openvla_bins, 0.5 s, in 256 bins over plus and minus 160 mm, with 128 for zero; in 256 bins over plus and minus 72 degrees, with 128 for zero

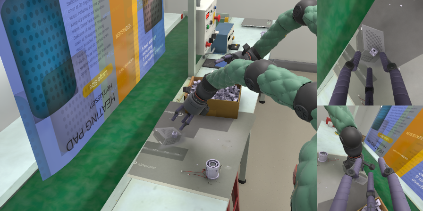R 258 -159 1465, -79 32 -53, -31 -95 -11, 42. L 91 72 1481, -48 67 57, 61 -20 76, 48. Camera 937, -5 -84 -54

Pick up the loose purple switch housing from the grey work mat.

128 128 128 128 128 128 106 113 152 148 128 128 129 115
